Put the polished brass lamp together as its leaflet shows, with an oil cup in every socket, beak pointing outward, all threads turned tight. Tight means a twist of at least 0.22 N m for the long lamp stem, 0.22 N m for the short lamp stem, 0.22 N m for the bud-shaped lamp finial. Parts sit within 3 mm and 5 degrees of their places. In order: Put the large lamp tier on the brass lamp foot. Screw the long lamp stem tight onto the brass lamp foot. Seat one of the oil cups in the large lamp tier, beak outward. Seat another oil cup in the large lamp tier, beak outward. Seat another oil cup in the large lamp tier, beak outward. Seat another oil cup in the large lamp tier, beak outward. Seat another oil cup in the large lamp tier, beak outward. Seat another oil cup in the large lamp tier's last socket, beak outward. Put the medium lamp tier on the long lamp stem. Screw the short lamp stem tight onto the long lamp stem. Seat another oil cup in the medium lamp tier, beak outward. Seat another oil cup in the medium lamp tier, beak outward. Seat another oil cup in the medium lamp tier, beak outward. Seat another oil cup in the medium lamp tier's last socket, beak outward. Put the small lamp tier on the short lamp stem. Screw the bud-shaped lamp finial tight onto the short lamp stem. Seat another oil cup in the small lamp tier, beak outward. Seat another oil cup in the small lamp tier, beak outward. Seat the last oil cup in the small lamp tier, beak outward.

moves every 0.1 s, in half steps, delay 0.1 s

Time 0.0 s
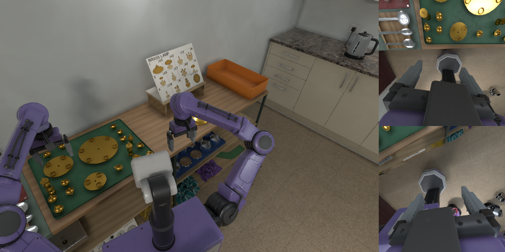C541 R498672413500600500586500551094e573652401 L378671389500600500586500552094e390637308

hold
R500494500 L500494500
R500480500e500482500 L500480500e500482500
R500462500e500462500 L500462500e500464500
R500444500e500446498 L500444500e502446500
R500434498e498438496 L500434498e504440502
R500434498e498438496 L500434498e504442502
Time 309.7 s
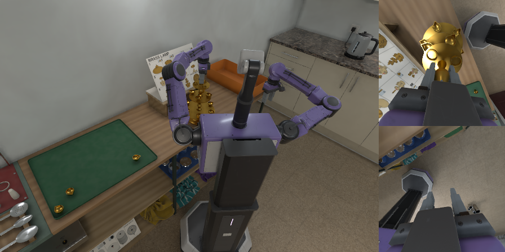C541 R630702542500600499588500548042e684664479 L525681561499600501482501402033e485628486

L506500498498648500500e464538525
L506500498498648500500
L506500496498648500500
L506500496498648500500
L506500496498648500500e478544524
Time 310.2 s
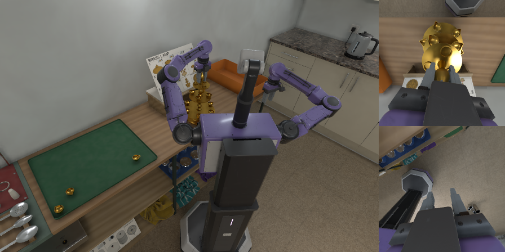C541 R631702542500600499588500548042e684663479 L525681561500600500407500464033e478635491

L504500496500648500500
L504500496500648500500
L504500496500648500500
L502500496500644500500e488546523
L502500496500626500500
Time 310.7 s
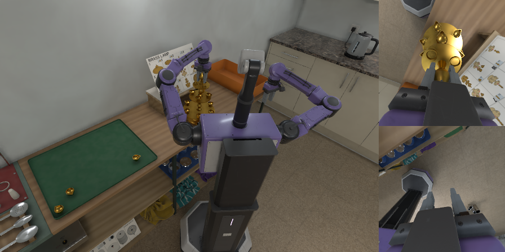C541 R631702542500600499588500548042e684664479 L525681561500600500421500561033e475644495

L502500496500600500500
L500500496500562500500
L500500496500532500500
hold
L500500496500504500504
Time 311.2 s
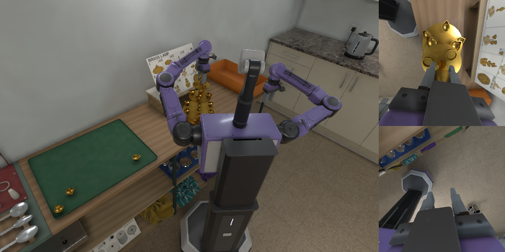C541 R631702542500600499588500548042e684664479 L525681561500600500456500590033e474648497

hold
hold
hold
hold
L500498498500500500500
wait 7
L500500498500476500511
L500500496500450500500
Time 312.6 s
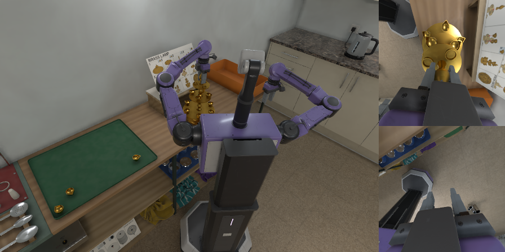C541 R631702542500600499588500548042e684664479 L525681561500600500455500589039e474648497

L500500496500412500500
L500500498500384500500
L500500500500364500500e511462481
L500500502500356500500
L500498500500354498500
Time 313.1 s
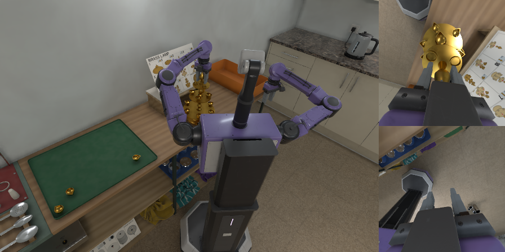C541 R631702542500600499588500548042e684664479 L525682560500600500409500543044e475642495

L500498500500354498500
L498498500500354500500
L500500500500354500500e525462478
L498498500500354500500
L500500500500354500500
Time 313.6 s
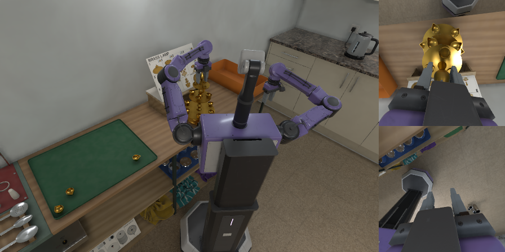C541 R631702542500600499588500548042e684664479 L526682560500600500422500437044e480633490

L498498500500354500500
L500500500500354500500e534468478
L500498500500354500500
L500500500500354500500
L498500500500354500500
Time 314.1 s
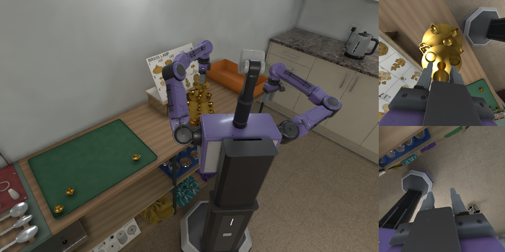C541 R631702542500600499588500548042e684664479 L526682560500600500502500400044e486627486

L498498500500354500500
L498498498500356500500e543478481
L500498498500356500500
L500500500500354500500
L500500500502354500500
